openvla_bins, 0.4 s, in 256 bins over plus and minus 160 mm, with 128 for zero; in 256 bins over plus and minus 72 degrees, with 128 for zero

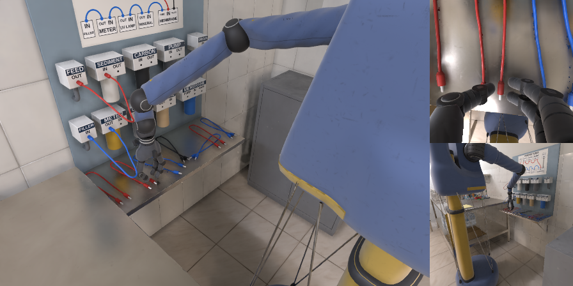R -280 140 1255, -5 82 57, 63 -42 66, 23, tips 0 -23 176, 15 22 178, -15 22 178. Base. Camera 1644, 4 -82 -57

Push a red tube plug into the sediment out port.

128 136 135 128 128 128 16 128 132 129 128 123 129 128 123 129 128 128 128
